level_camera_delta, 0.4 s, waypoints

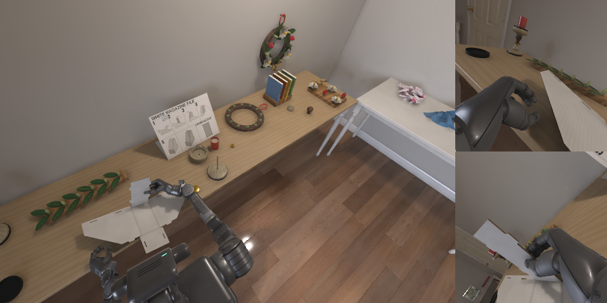R -390 1046 550, -84 -8 -54, -54 -3 84, 0, tips 14 40 124, 24 53 125, 5 53 126, -10 43 56, -22 42 51. L -540 1127 280, -13 50 86, 98 18 5, 18, tips 15 -30 125, 24 -63 125, 6 -63 125, -10 -41 66, -22 -39 60. Base. Camera 1961, 3 78 62, 100 -4 0

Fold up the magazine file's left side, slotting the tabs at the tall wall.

R501505500500500499501t497524489i497490495m500484491r500499500l501499501 L494505539500500500501t500500500m499500499r500500499l500500500 B500500500
